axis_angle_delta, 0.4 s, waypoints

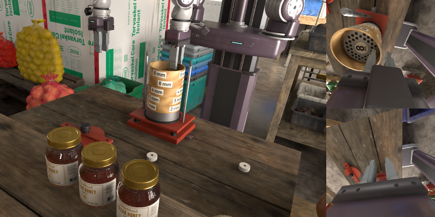R 373 -408 989, 0 0 -100, -100 1 0, 28. L 347 -82 990, 0 0 -100, -100 -1 0, 28. Base. Camera 1164 325 1241, -80 -43 -42, -51 86 9

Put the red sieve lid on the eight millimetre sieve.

right position: 7.2 6.8 -5.3; rotation: 0.00 -0.13 0.99 1.3; gripper: 6.0
left position: -0.3 1.2 3.6; rotation: 0.47 -0.86 -0.20 0.1
base: 0.0 0.0 0.0
